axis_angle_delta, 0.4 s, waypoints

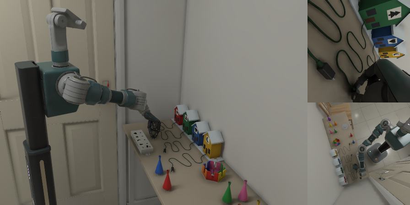R 558 -24 16, -38 -43 -82, 75 -66 0, 0, tips 15 38 124, 18 59 126, 6 44 70, -9 40 63, -21 39 56. Base. Camera -304 -1276 829, 53 77 -37, 83 -56 3

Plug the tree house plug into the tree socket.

position: -1.2 -0.8 1.8; rotation: 0.39 -0.83 -0.39 12.6; thumb: 0.4 0.9 -0.2; index: 0.0 -1.3 -0.4; middle: 0.0 0.0 -0.5; ring: 0.0 0.0 -0.4; little: 0.0 0.0 -0.3
base: 0.0 0.0 0.0
